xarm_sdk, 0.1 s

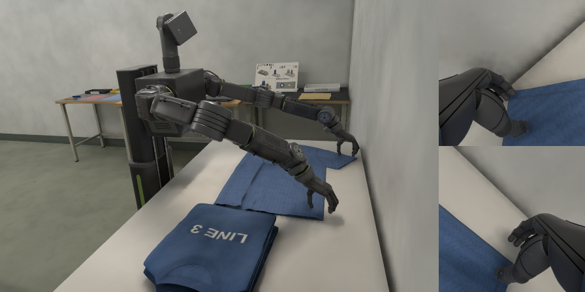R 627 -176 35, 0 0 -100, 100 1 0, 44, tips 12 11 105, 17 67 105, 3 68 105, -11 68 102, -23 69 92. L 718 318 29, 0 0 -100, -100 -1 0, 44, tips 13 -11 105, 18 -68 105, 3 -68 105, -11 -68 102, -23 -69 92. Base. Camera 646 -1082 583, -34 88 -34, 94 34 -8
right.set_servo_cartesian([627.3, -175.7, 35.2, 179.9, -0.1, 90.5])
right.set_gripper_position(463)
right.move_thumb(12.5, 10.9, 104.5)
right.move_index(17.3, 67.3, 104.9)
right.move_middle(3.4, 67.6, 105.1)
right.move_ring(-10.7, 68.2, 101.8)
right.move_little(-22.9, 69.2, 92.1)
left.set_servo_cartesian([718.3, 317.7, 28.6, 179.9, -0.2, -89.7])
left.set_gripper_position(463)
left.move_thumb(12.6, -11.2, 104.6)
left.move_index(17.6, -67.6, 105.4)
left.move_middle(2.8, -67.7, 105.2)
left.move_ring(-10.5, -67.9, 102.1)
left.move_little(-23.1, -69.3, 91.9)
base.move(0.0, 0.0, 0.0)

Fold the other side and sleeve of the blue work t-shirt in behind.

right.set_servo_cartesian([610.5, -181.7, 28.5, 180.1, -0.1, 90.5])
right.move_thumb(12.6, 11.0, 104.5)
right.move_index(17.3, 67.5, 104.9)
right.move_middle(3.5, 67.7, 105.1)
right.move_ring(-10.7, 68.3, 101.8)
right.move_little(-22.8, 69.4, 92.1)
left.set_servo_cartesian([721.3, 317.5, 21.2, 180.0, -0.2, -89.6])
left.set_gripper_position(465)
left.move_thumb(12.6, -11.0, 104.6)
left.move_index(17.5, -67.8, 105.4)
left.move_middle(2.9, -67.8, 105.1)
left.move_ring(-10.5, -68.1, 102.1)
left.move_little(-23.1, -69.5, 91.8)
base.move(-0.2, 0.0, 0.0)
